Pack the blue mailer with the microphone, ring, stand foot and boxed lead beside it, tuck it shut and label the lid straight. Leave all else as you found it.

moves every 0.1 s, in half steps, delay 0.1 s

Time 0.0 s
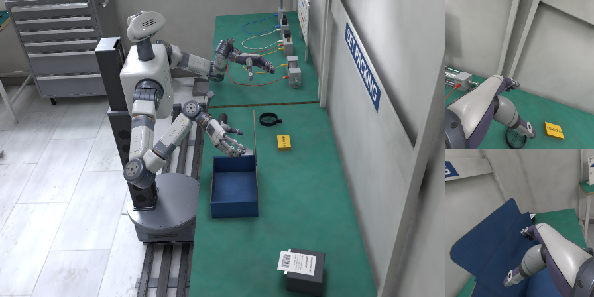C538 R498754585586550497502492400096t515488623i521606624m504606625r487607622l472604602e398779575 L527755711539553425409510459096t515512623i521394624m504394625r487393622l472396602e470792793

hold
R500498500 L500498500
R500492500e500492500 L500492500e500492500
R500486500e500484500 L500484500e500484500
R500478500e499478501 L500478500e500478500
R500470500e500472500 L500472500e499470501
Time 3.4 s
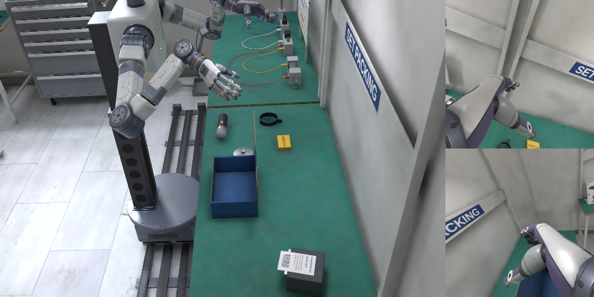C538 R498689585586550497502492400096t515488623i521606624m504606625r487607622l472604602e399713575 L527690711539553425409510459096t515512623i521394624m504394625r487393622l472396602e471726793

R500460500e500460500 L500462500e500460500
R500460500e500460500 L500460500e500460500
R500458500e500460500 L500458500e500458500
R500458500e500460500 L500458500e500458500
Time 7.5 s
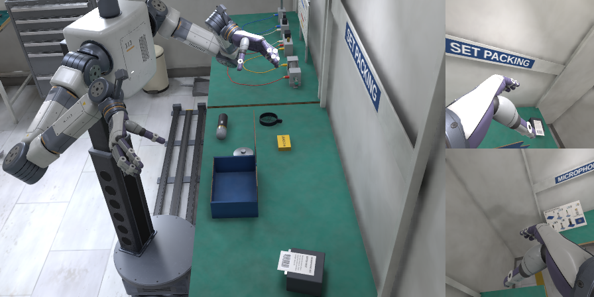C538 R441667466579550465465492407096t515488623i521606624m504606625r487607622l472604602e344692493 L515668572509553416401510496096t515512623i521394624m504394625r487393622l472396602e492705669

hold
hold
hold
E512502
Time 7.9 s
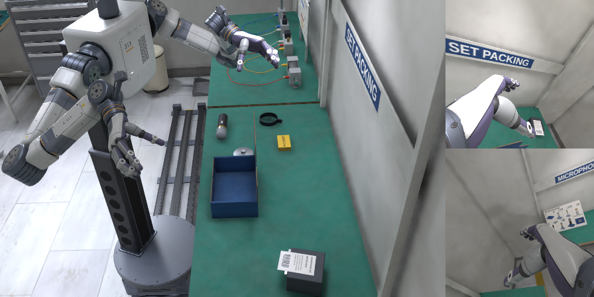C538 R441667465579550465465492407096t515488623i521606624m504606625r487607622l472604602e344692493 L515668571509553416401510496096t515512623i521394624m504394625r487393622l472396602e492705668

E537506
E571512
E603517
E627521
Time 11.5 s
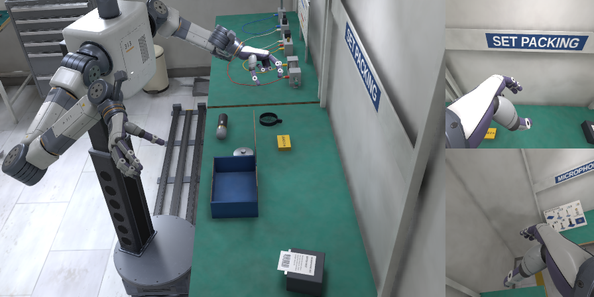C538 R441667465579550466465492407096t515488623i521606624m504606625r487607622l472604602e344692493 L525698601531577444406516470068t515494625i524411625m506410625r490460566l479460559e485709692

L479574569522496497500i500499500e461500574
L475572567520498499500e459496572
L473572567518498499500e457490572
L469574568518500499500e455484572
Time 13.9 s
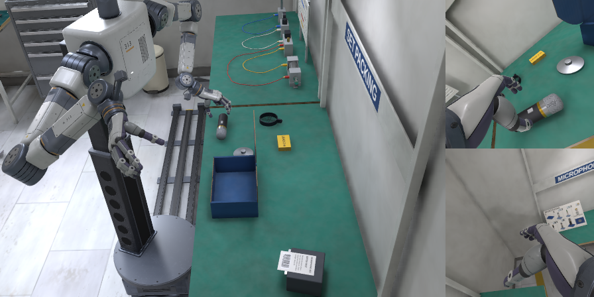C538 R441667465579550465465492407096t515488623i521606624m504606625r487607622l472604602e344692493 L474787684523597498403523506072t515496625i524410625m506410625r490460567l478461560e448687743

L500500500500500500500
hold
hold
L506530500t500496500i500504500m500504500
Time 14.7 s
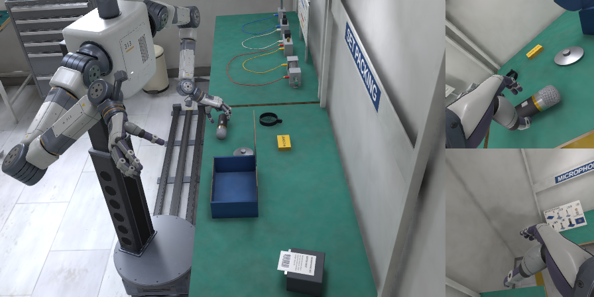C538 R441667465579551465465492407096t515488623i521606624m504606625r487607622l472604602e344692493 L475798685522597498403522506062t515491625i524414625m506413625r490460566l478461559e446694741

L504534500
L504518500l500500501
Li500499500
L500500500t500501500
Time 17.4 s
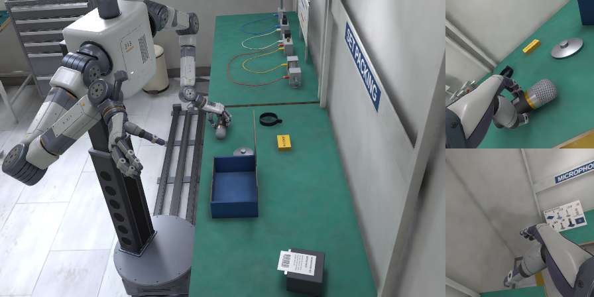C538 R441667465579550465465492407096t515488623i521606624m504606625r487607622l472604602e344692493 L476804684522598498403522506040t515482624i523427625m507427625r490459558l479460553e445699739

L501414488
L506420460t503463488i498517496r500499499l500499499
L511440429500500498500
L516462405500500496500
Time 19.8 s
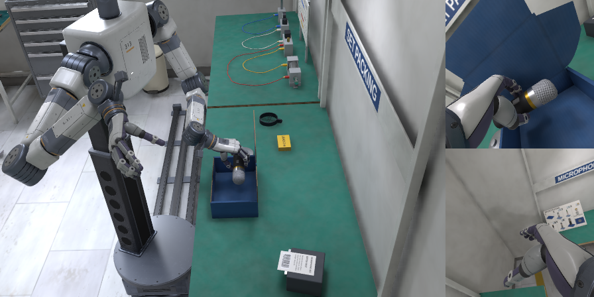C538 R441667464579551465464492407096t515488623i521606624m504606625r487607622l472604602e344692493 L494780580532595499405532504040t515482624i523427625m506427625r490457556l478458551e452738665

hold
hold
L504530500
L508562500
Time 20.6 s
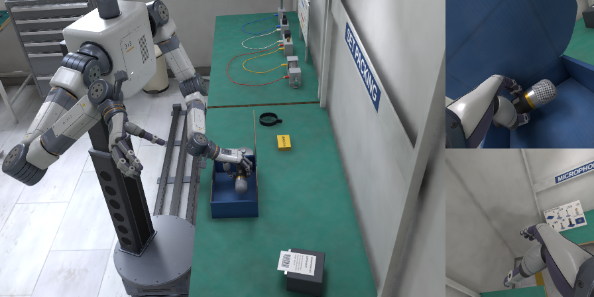C538 R441667465579551465464492407096t515488623i521606624m504606625r487607622l472604602e344692493 L497796580533594499406533503040t515482624i523427625m506427625r490457556l478458551e450738662

L506540500e497502484
L504528500
hold
L500502500
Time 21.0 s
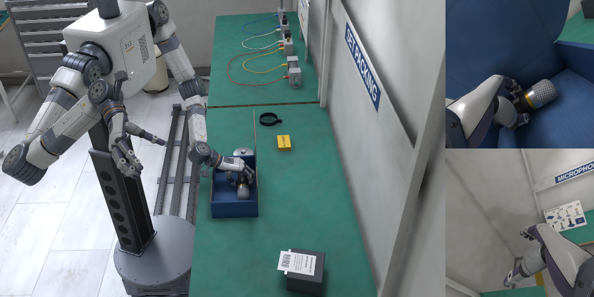C538 R441667465579551465465492407096t515488623i521606624m504606625r487607622l472604602e344692493 L498804580533594498406533503040t515482624i523427625m506427625r490457556l478458551e450738660

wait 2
L500502502t503472492i499513497m499513496
Lt501490499i500505499m500504499
Lt500501500i500499500m500499500
Lt500503500i500497500m500497500
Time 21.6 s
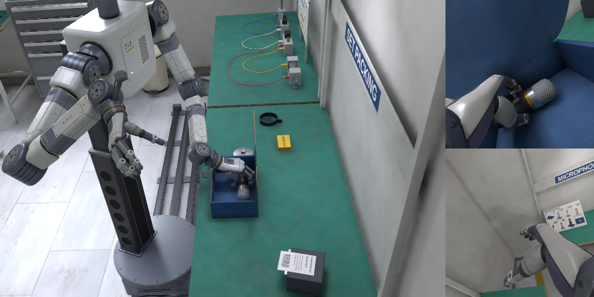C538 R441667465579550465465492407096t515488623i521606624m504606625r487607622l472604602e344692493 L498805580533594498406533503042t515483625i524427625m506427625r490457556l478458551e450738660

L500502500t500504500i500495500m500495500
Lt500506500i500492500m500493500r500500503l501502503
Lt500503500i500494500r500501503l500501503
Lt500501500i500497500m500497500r500502507l500501504
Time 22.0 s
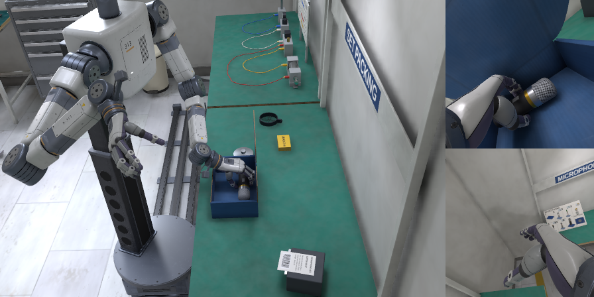C538 R441667465579551465465492407096t515488623i521606624m504606625r487607622l472604602e344692493 L498805580533594498406533503051t515487625i524421625m506421625r490458556l478458551e450738660

Lt500498500i500501500m500501500r500501504l500501502
Lm500501500l501502504
L500500500r500500502
Ll501501504
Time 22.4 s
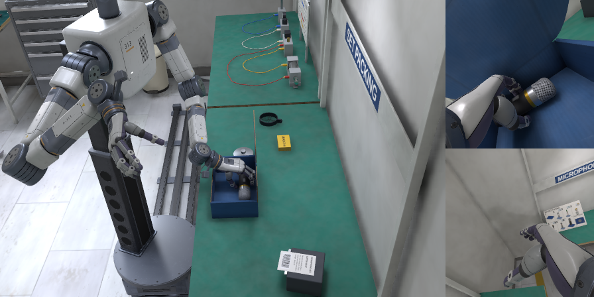C538 R441667465579550465465492407096t515488623i521606624m504606625r487607622l472604602e344692493 L498805580533594498406533503054t515488625i524419625m506419625r490459562l478460556e450738660

L500498500r500500502l501500502
L498482500r500500502
L494462500
L490432500
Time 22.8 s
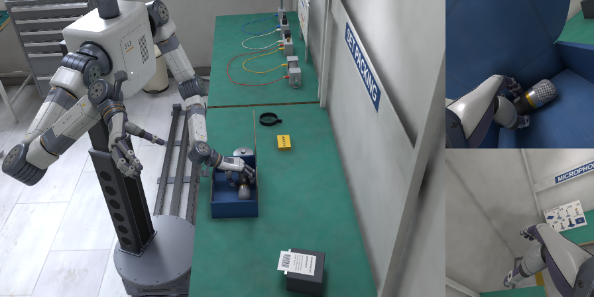C538 R441667465579550465465492407096t515488623i521606624m504606625r487607622l472604602e344692493 L498802580533594498406533503053t515487625i524419625m506419625r490459565l479461559e450738661

L488410501r500500501e513496521
L488398501e515494517
L488404501e513496511
L492436500e508498504
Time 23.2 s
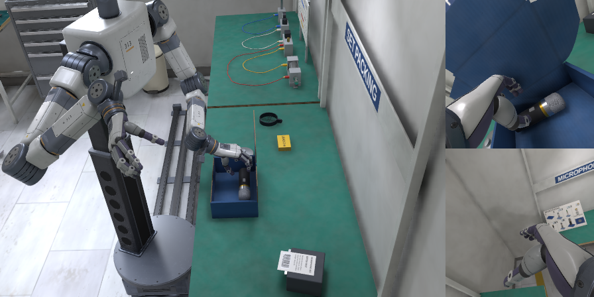C538 R441667465579550465465492407096t515488623i521606624m504606625r487607622l472604602e344692493 L495783580533594498406533503053t515487625i524419625m506419625r490459566l479461559e452738665

hold
hold
hold
L500500500
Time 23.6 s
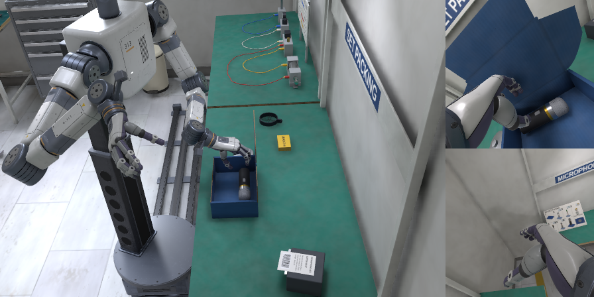C538 R441667465579550465465492407096t515488623i521606624m504606625r487607622l472604602e344692493 L494778580533594498406533503053t515487625i524419625m506419625r490459566l479461559e453737666

L493496522502494504500t500512500i500488500m500488500
L479492563505484512500t500523499i500476499m500476500
L472490593507478518500t500522499i500477499m500477500
L475492605507474520500t500515498e483502561
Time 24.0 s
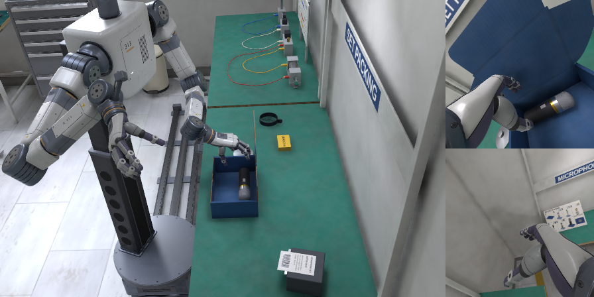C538 R441667464579550466465492407096t515488623i521606624m504606625r487607622l472604602e344692493 L491777592526597504404526495094t515507624i524398625m506399626r490459566l479461559e450738673

L485494609507474518500e489498565
L497498610507476516500e491492568
L513504608507482514500m500499500
L525508607507486512500
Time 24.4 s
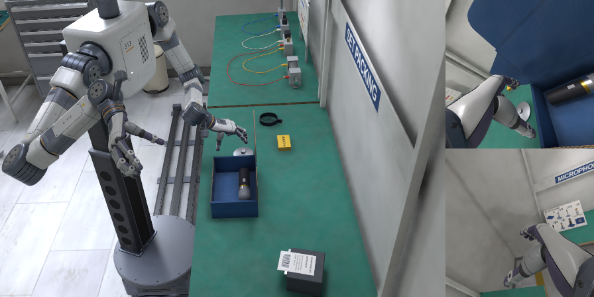C538 R441667465579550466465492407096t515488623i521606624m504606625r487607622l472604602e344692493 L489776612514598510403516481096t515512623i524394624m506394625r490459566l479461559e448738683

L537512604504490508500
L547514600502492506500e510466578
L555516596502492506500e515462571
L558516593502492506500e515462565
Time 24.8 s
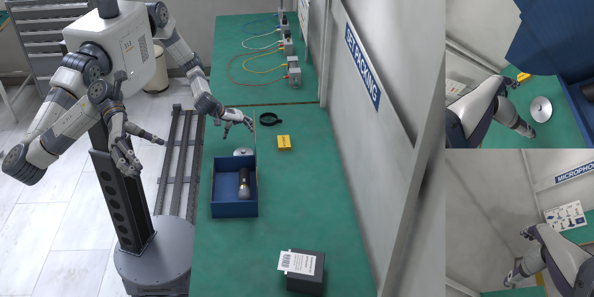C538 R441667465579550465465492407096t515488623i521606624m504606625r487607622l472604602e344692493 L498779636507599514404510474096t515513623i524394624m506394625r490459566l479461559e449730704

L558516591502492506500e511462560
L558518593502492506500e511460556
L556518593502492506500e510460550
L556516593502492504500e512460543
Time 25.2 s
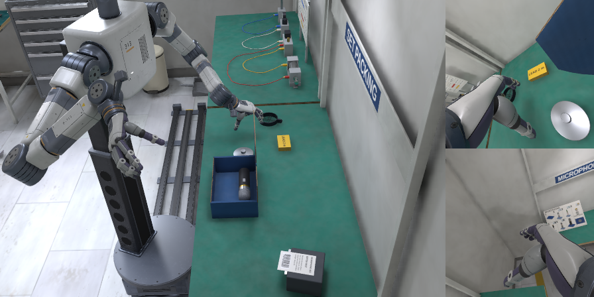C538 R441667465579550466465492407096t515488623i521606624m504606625r487607622l472604602e344692493 L509783653502599515405507469096t515513623i524394624m506394625r490459566l479461559e451724713

L558516593504492504500
L558518593504492506500
L558518593502492506500
L558518593502492506500
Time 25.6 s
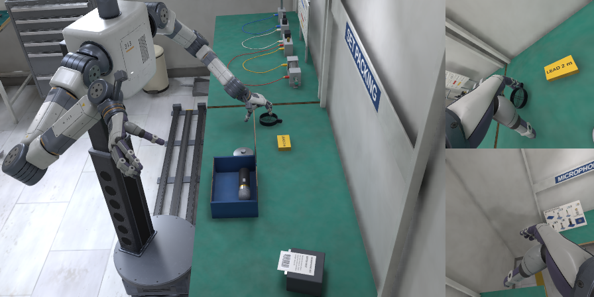C538 R441667465579550465465492407096t515488623i521606624m504606625r487607622l472604602e344692493 L521786673497598518407503464096t515513623i524394624m506394625r490459566l479461559e453716721

L558518593502492506500e515472517
L558516593502492506500e519474513
L545512572502494504500
L522506537
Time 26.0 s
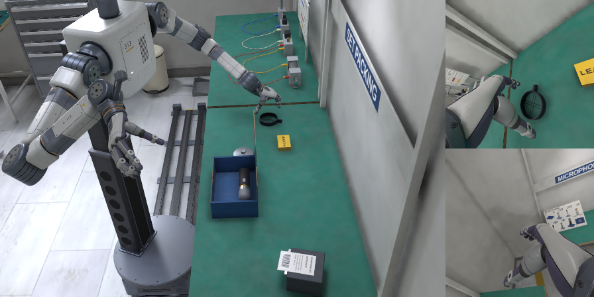C538 R441667465579550465465492407096t515488623i521606624m504606625r487607622l472604602e344692493 L533790693491598519409500458096t515513623i524394624m506394625r490459566l479461559e456710725

hold
hold
hold
L500500500
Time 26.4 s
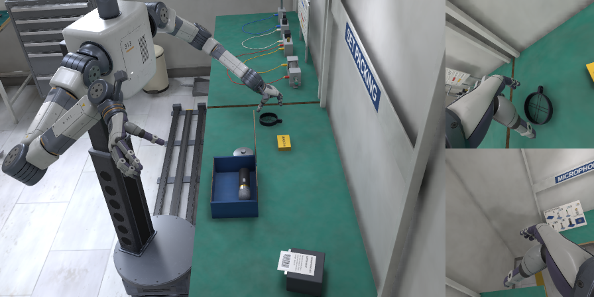C538 R441667465579550465465492407096t515488623i521606624m504606625r487607622l472604602e344692493 L534790695491598519409500458096t515513623i524394624m506394625r490459566l479461559e457709725

hold
L500518502500498500500
L498548504
L496566504500498500500
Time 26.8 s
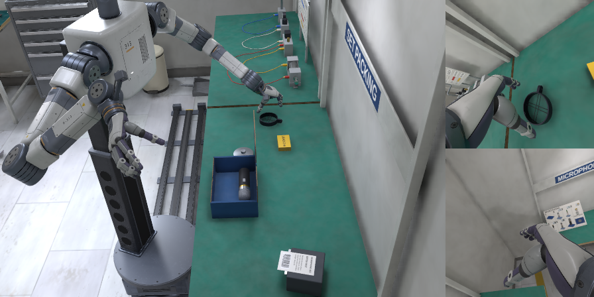C538 R441667465579550465465492407096t515488623i521606624m504606625r487607622l472604602e344692493 L534793696491598519410500457096t515513623i524394624m506394625r490459566l479461559e457710725

L496564506
L498554506
L498540504
L498526502
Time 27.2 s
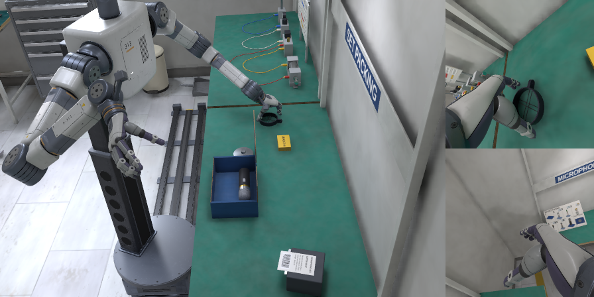C538 R441667465579551465465492407096t515488623i521606624m504606625r487607622l472604602e344692493 L534806697490598519410499457096t515513623i524394624m506394625r490459566l479461559e456716719

hold
hold
hold
Lt500495501i500508501m500505500
hold
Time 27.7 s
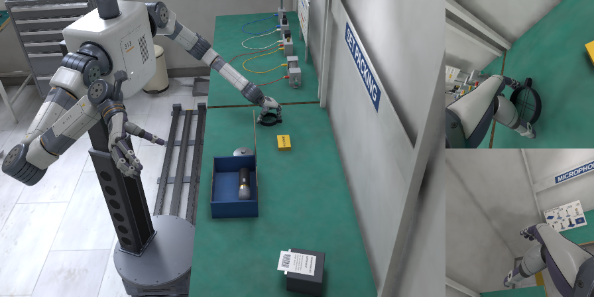C538 R441667465579550465465492407096t515488623i521606624m504606625r487607622l472604602e344692493 L533808697491598519410500457096t515513623i524394624m506394625r490459566l479461559e456718718

Lt500495501i500507501m500505500
Lt500494501i500505500m500505500
Li500505500m500505500
Lt500501500i500499500m500505500
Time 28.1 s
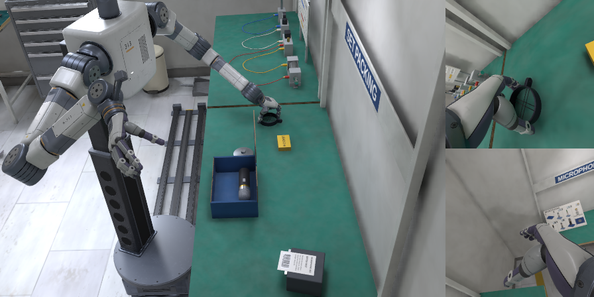C538 R441667465579550465465492407096t515488623i521606624m504606625r487607622l472604602e344692493 L533808697491598519410500457089t515506624i524403625m506401625r490459566l479461559e456718718

Lt500501500i500499500m500505500
Lm500505500
Lt500494501i500503500m500501500
Lt500486502i500506501m500503500r500500498l500500499
Lt500480502i500509501m500506500r500500497l500500497
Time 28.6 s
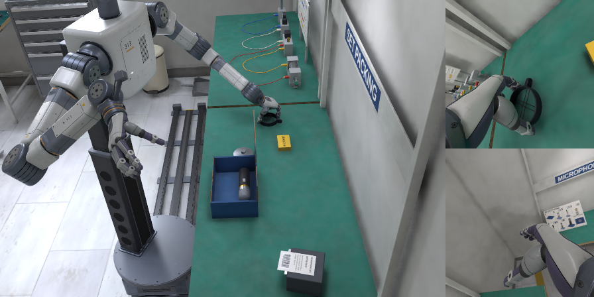C538 R441667465579550465465492407096t515488623i521606624m504606625r487607622l472604602e344692493 L533808697491598519410500457088t515507624i524403625m506405625r490459566l479461559e456718718

Lt500481502i499510501m500509500l501500497
Li499511501m500511500r500500497
Lr500500497l501499497
hold
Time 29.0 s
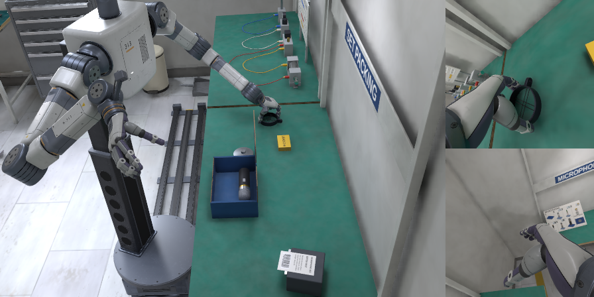C538 R441667465579550465465492407096t515488623i521606624m504606625r487607622l472604602e344692493 L533808697491598519410500457085t515504625i524404625m506404625r490459562l479461556e456718718

Lr500500497
Lr500499497l500500498
L500498500
L500482500
L500462500r500499498l500499499
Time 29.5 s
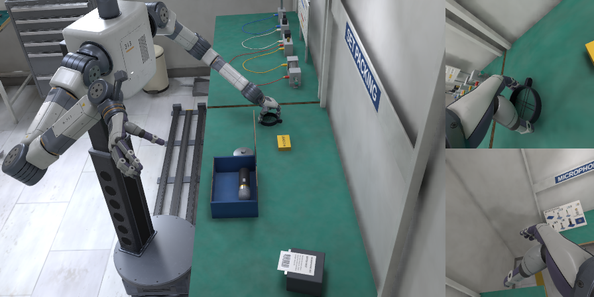C538 R441667465579550465465492407096t515488623i521606624m504606625r487607622l472604602e344692493 L533807697491598519410500457085t515504625i524404625m506405625r490459558l479460553e456717718

L498436498e504464534
L494418494
L481426479500510500500r499499499l500499499
L466448460500522500500
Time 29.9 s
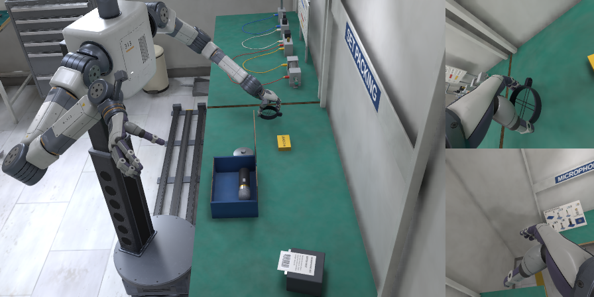C538 R441667465579550465465492407096t515488623i521606624m504606625r487607622l472604602e344692493 L533796696491598519410500456085t515504625i524404625m506405625r490458557l478459552e456711724

L455472446500530500500
L447484438500534500500
L443490433500538502500
L443492431500538502500
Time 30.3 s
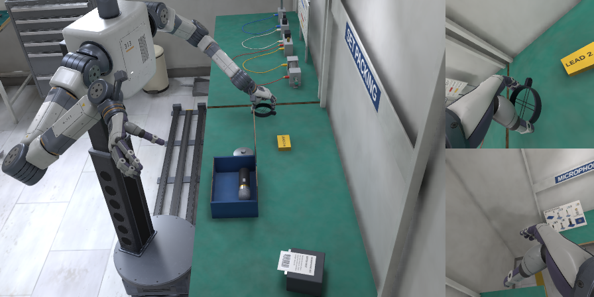C538 R441667465579550465465492407096t515488623i521606624m504606625r487607622l472604602e344692493 L523787684496598521402500478085t515504625i524404625m506405625r489457556l478458551e453706730

L443492431498538500500e494494508
L443492431498538500500e496496506
L443492431500536500500e496502500
L443492431500536500500
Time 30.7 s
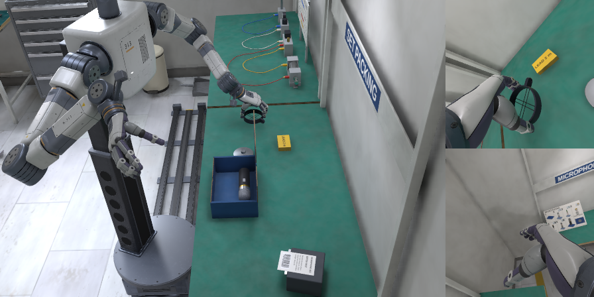C538 R441667465579550465465492407096t515488623i521606624m504606625r487607622l472604602e344692493 L512786672501598521400500503085t515504625i524404625m506405625r489457556l478458551e452706731

L447492430500536502500
L448492426500538502500
L454490424498538500500
L460490426498536500500
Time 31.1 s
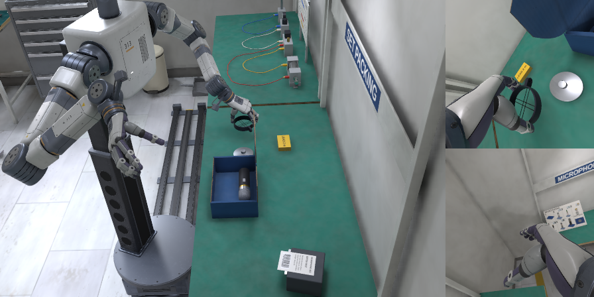C538 R441667465579550465464492407096t515488623i521606624m504606625r487607622l472604602e344692493 L500784654507598520406500533085t515504625i524404625m506405625r489457556l478458551e451709729

L464492424500536500500
L468492419500538500500
L472490417500538500500e521522469
L476490417498538500500
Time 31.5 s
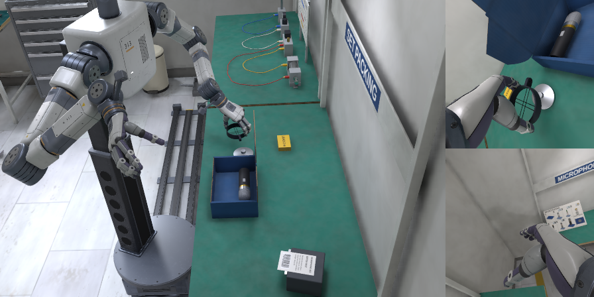C538 R441667465579550465464492407096t515488623i521606624m504606625r487607622l472604602e344692493 L493782638512598517418500557085t515504625i524404625m506405625r489457556l478458551e453715723

L480490417498536500500
L484492413500538502500
L488490412500538502500
L488490412500538500500
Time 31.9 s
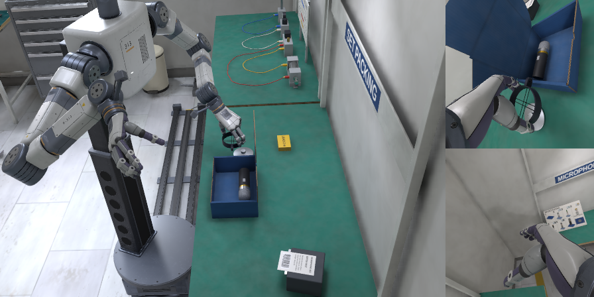C538 R441667465579550465464492407096t515488623i521606624m504606625r487607622l472604602e344692493 L489780622516598514434500575085t515504625i524404625m506405625r489457556l478458551e457719716

L488490412498536500500
L488490412498536500500e541510440
L490490412500536500500
L490496418500536500500
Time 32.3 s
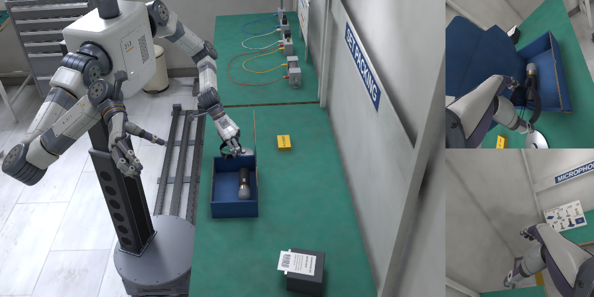C538 R441667465579550465464492407096t515488623i521606624m504606625r487607622l472604602e344692493 L487778603519598509456500590085t515504625i524404625m506405625r489457556l478458551e464722704

L491518434500528500500
L494536456498518500500
L495530478498510502500
L500510494
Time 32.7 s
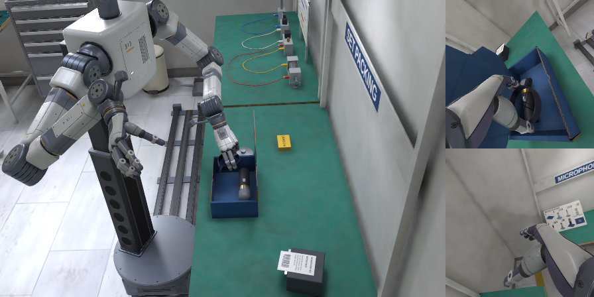C538 R441667464579551465464492407096t515488623i521606624m504606625r487607622l472604602e344692493 L485781589520598505476500597085t515504625i524404625m506405625r489457556l478458551e469724692

hold
hold
hold
L496532500
